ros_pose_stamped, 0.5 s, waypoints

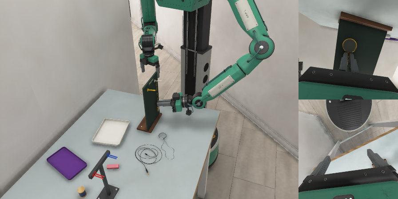R 286 -59 944, 0 0 -100, 0 100 0, 110. L 451 153 908, 51 -84 -16, 85 52 0, 5. Base. Camera 1202 838 1684, -57 -57 -59, -67 74 -8
right_pose: {position: {x: 0.2865, y: -0.0588, z: 0.9439}, orientation: {x: 0.000, y: -1.000, z: 0.001, w: 0.001}}
right_gripper: {position: 0.1100}
left_pose: {position: {x: 0.4512, y: 0.1526, z: 0.9082}, orientation: {x: 0.372, y: 0.663, z: -0.318, w: 0.566}}
left_gripper: {position: 0.0055}
base: {forward: 0.0000, left: 0.0000, turn_left: 0.000}

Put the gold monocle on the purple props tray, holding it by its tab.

right_pose: {position: {x: 0.2869, y: -0.0590, z: 0.9435}, orientation: {x: 0.000, y: -1.000, z: 0.001, w: 0.001}}
left_pose: {position: {x: 0.4398, y: 0.1865, z: 0.9658}, orientation: {x: 0.393, y: 0.705, z: -0.290, w: 0.514}}
left_gripper: {position: 0.0000}
